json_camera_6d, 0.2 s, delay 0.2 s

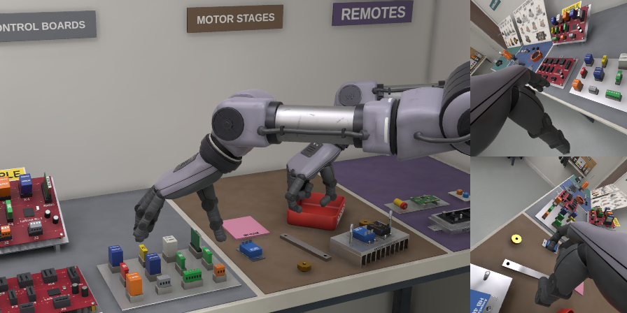R 149 105 1375, -2 95 33, -88 14 -45, 32, tips 15 14 111, 24 78 111, 5 44 74, -11 40 66, -27 38 59. L -81 116 1061, -2 95 32, 99 7 -16, 96, tips 15 12 123, 26 -105 124, 5 -106 125, -16 -106 122, -40 -102 103. Base. Camera 1483, 2 -95 -32
{"right": {"position": [0.149, 0.105, 1.375], "rotation": [0.472, 0.297, -0.830, -0.881, 0.138, -0.452], "gripper": 0.032, "thumb": [0.015, 0.014, 0.111], "index": [0.024, 0.078, 0.111], "middle": [0.005, 0.044, 0.074], "ring": [-0.011, 0.040, 0.066], "little": [-0.027, 0.038, 0.059]}, "left": {"position": [-0.081, 0.116, 1.061], "rotation": [0.170, -0.310, 0.936, 0.985, 0.070, -0.156], "gripper": 0.096, "thumb": [0.015, 0.012, 0.123], "index": [0.026, -0.105, 0.124], "middle": [0.005, -0.106, 0.125], "ring": [-0.016, -0.106, 0.122], "little": [-0.040, -0.102, 0.103]}, "base": [0.000, 0.000, 0.000]}

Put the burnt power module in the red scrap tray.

{"right": {"position": [0.220, 0.107, 1.381], "rotation": [0.951, 0.118, -0.285, -0.308, 0.300, -0.903], "gripper": 0.032, "thumb": [0.015, 0.014, 0.111], "index": [0.024, 0.079, 0.111], "middle": [0.005, 0.044, 0.074], "ring": [-0.012, 0.040, 0.065], "little": [-0.027, 0.038, 0.059]}, "left": {"position": [-0.081, 0.116, 1.061], "rotation": [0.169, -0.309, 0.936, 0.985, 0.070, -0.155], "gripper": 0.096, "thumb": [0.015, 0.012, 0.123], "index": [0.026, -0.105, 0.124], "middle": [0.005, -0.106, 0.125], "ring": [-0.016, -0.106, 0.122], "little": [-0.040, -0.102, 0.103]}, "base": [0.000, 0.000, 0.000]}
